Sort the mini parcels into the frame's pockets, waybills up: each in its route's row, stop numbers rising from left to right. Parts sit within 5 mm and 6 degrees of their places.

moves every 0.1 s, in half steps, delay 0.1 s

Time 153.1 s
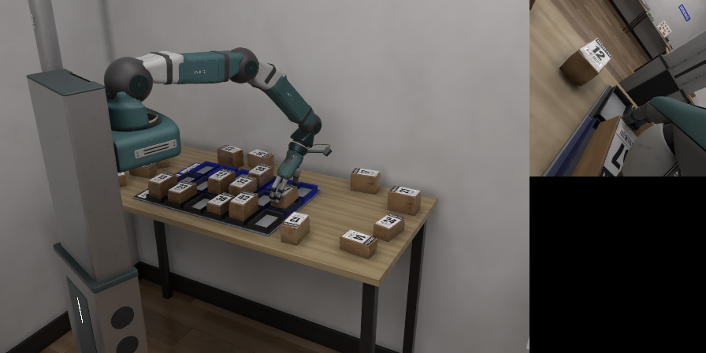C523 R508693663486598512440501420094t515492623i521602625m505601625e478584640

R498520499t500504501i500497501m500498500
R500508500t500499500i500500501m500501500
Rt500498500i500502500m500503500
R500498500t500497500i500503499m500505500
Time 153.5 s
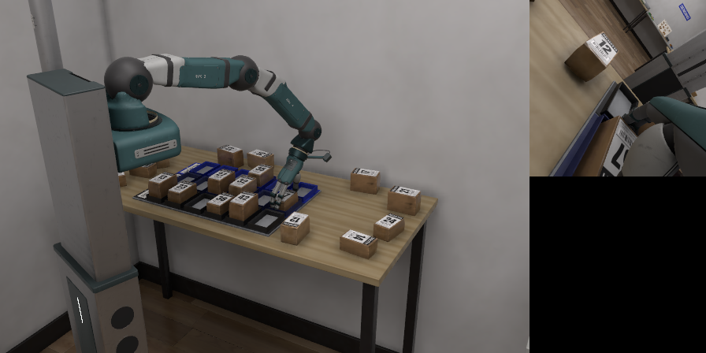C523 R508697663486598512440501420096t515489623i521604625m505602625e478587639

Rt500495499i500504498m500505499
Rt501498500
R500498500
Rt501502501m499500500
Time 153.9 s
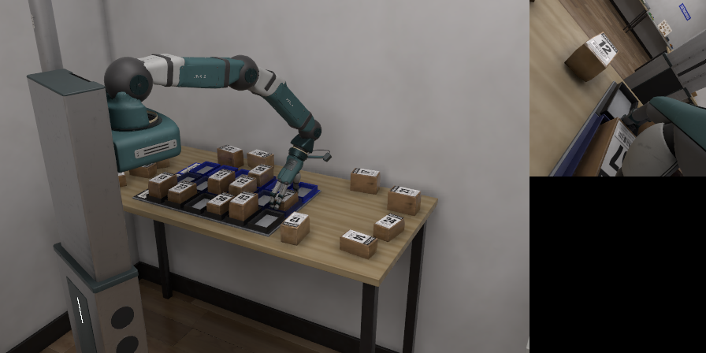C523 R508697663486598512440501420096t515485622i521606624m505607625e478586639

Rt500503501
R502480497503500499500t500503501
R506454490507498499500t500502501i500506496m500502499
R522430469523490492500t500495496i500514491m500507496
R540420440540480486500t500494496i500511494
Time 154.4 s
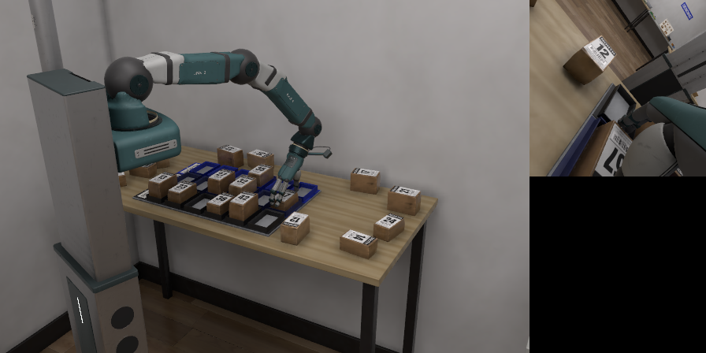C523 R509691662487598515441505420096t515486622i521608623m504608624e480572638

R554432415552470476500i500502498
R561456401553464466500t500499499
R561480401547458457500
R564492405537454450500
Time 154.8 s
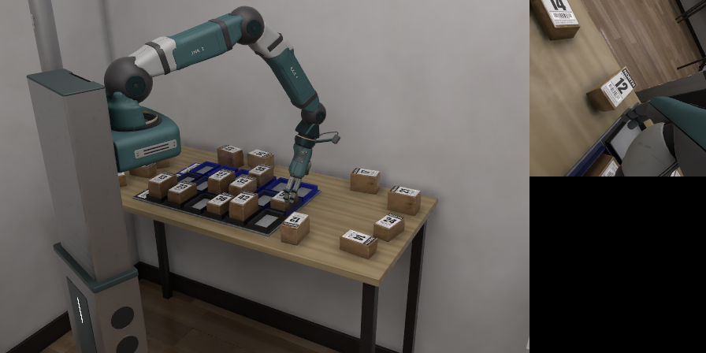C523 R522679645499588548464544418096t515481619i521614620m504614621e484545620

R564500405527452447500
R566502406516452442500
R566502406504452438500
R566504406495452435500
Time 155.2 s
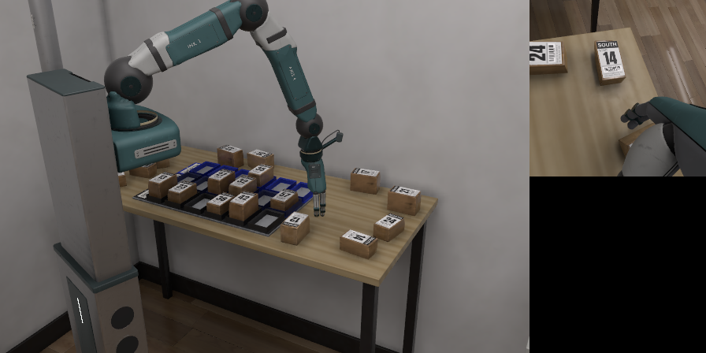C523 R536678627510576564514562423096t515480618i521613620m504614621e487540604

R563508407485454437500
R564514410477458439500
R562528413469462440500
R557546417463466443500
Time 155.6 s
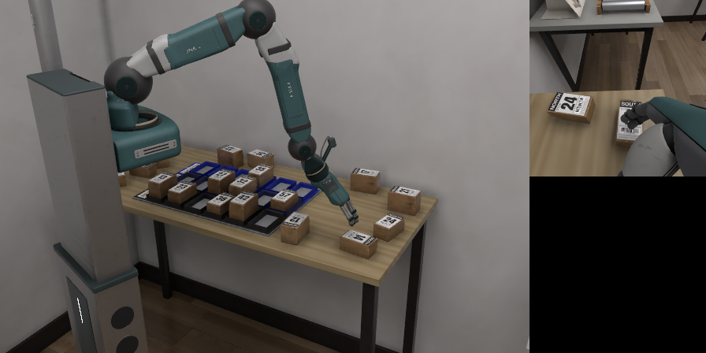C523 R550679608524577560561536430096t515480618i521613620m504614621e492548592

R542558436468476455500
R526564462479486472500
R511548481489494487500
R502526492
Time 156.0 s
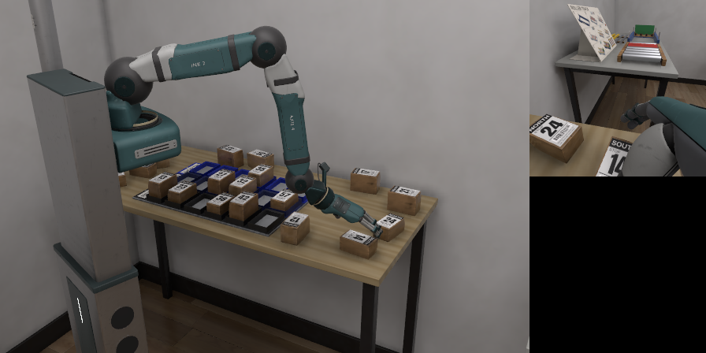C523 R558690597536579549578504437096t515480618i521613620m504614621e496564587

hold
hold
hold
R502504501
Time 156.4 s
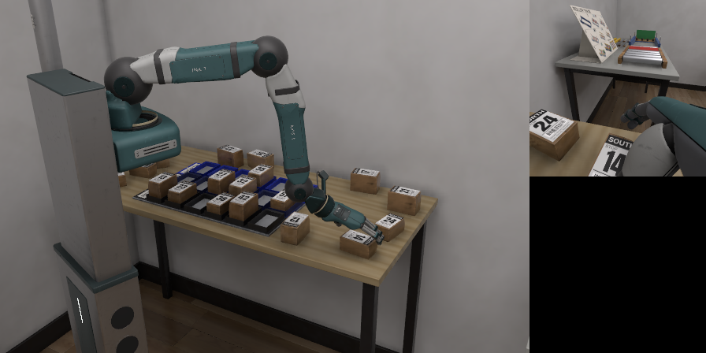C523 R558691597537579549578503437096t515480618i521613620m504614621e497565587

R500508500t500500501i500497502m500498502
R500512500t500503502i500495503m500495503
R500514500t500505503i500494503m500495503
R500512500t500506503i500494503m500494503
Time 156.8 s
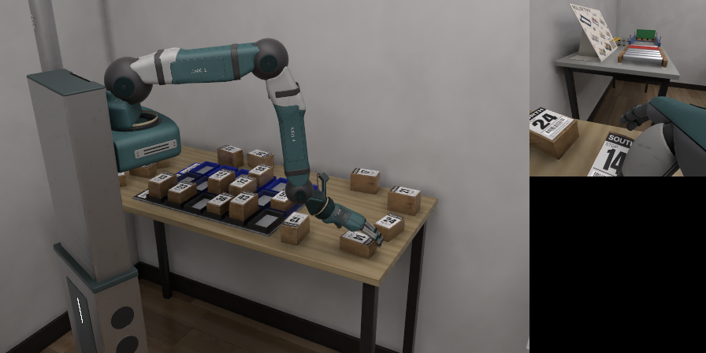C523 R558694597537579549578503437096t515483620i521609623m504610624e497567587

R500512500i500495503m500495502
R500512500t500504502i500496502m500495501
R500512500t500504502i500497501m500495500
R500512500t500504502i500493501m500495500
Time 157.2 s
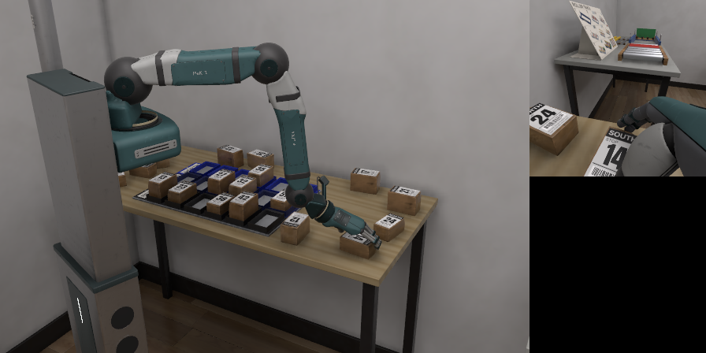C523 R558696597537579549578503437096t515488623i521603625m504603625e497569587

R500512500t500504501m500495500
R500510500t500504501i500499500m500495500
Rt500501500i500502500m500495500
Rt499507502i500495501m500499500
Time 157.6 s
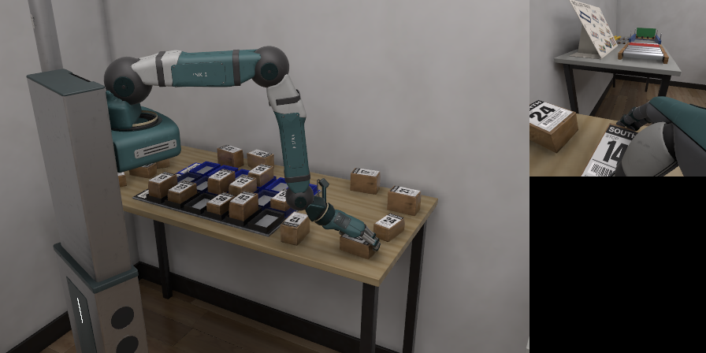C523 R558698597537579549578503437096t516488623i521601625m504600625e497571587

Rt499514504i500490502m500497501
Rt499520505i500487502m500495501
hold
Rt498517504m500494501
R500504500494496503500m500494500
R503508502482482513500
